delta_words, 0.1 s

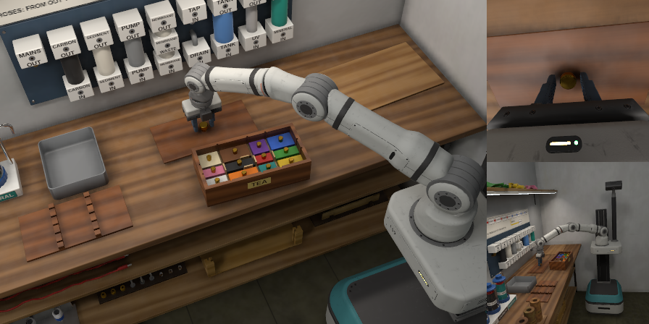R -169 1427 1289, -4 100 9, 93 0 37, 42. Base. Camera 1463, -2 78 62, 100 3 0

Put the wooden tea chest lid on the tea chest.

R right 0 close 26 B500500500
